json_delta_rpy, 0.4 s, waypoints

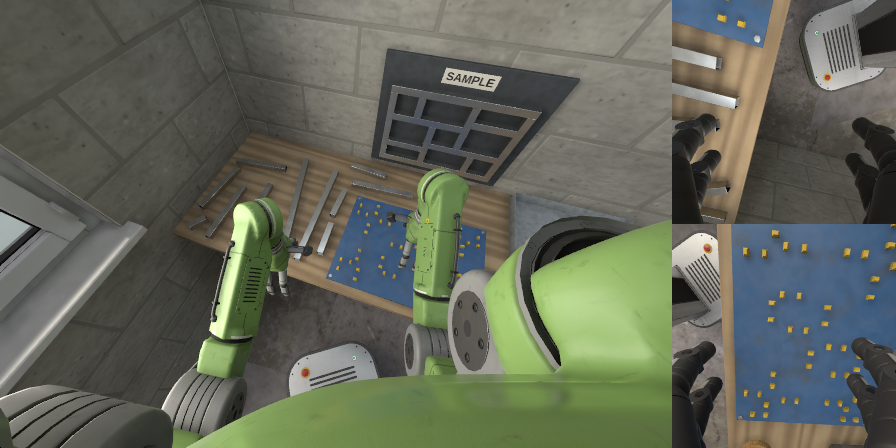R 359 -319 207, 1 0 -100, 88 -47 1, 120, tips 18 -68 147, 18 68 147, -18 68 147, -18 -68 147. L 386 43 203, 1 -1 -100, -94 34 -1, 120, tips 18 68 147, 18 -68 147, -18 -68 147, -18 68 147. Base. Camera 109 -38 851, 50 -12 -86, -25 -97 -1

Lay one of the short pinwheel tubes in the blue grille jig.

{"right": {"position": {"x": 93.6, "y": 7.2, "z": 15.1}, "rotation": {"roll": -3.1, "pitch": 0.5, "yaw": 5.0}, "grip": 0.73, "thumb": {"thumb_x": 0.0, "thumb_y": 12.6, "thumb_z": -0.3}, "index": {"index_x": 0.0, "index_y": -17.8, "index_z": -0.2}, "middle": {"middle_x": 0.0, "middle_y": -17.8, "middle_z": -0.2}, "ring": {"ring_x": 0.0, "ring_y": 17.8, "ring_z": -0.2}}, "left": {"position": {"x": -0.8, "y": -0.9, "z": 0.3}, "rotation": {"roll": -0.1, "pitch": -0.1, "yaw": 0.0}, "grip": 0.73, "thumb": {"thumb_x": 0.0, "thumb_y": -12.3, "thumb_z": 0.0}, "index": {"index_x": 0.0, "index_y": 18.4, "index_z": -0.1}, "middle": {"middle_x": 0.0, "middle_y": 18.4, "middle_z": -0.1}, "ring": {"ring_x": 0.0, "ring_y": -18.4, "ring_z": -0.1}}, "base": {"forward": -0.9, "left": 0.4, "turn_left": 0.1}}
